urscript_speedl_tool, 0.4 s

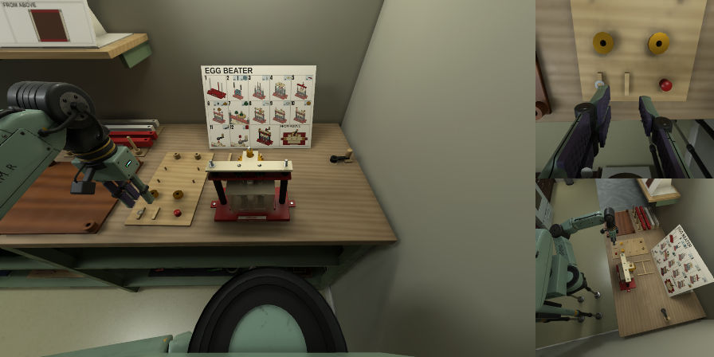R -335 379 275, 1 100 0, 100 -1 -1, 34. Base. Head 0 48. Camera 474, 0 74 67, 100 0 0

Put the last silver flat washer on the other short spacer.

speedl(in_tool([-0.009, -0.087, 0.080, 0.00, 0.00, 0.00]), a=5)
rq_move(183)
set_base([0.000, 0.000, 0.000])
set_head([0.00, 0.00])
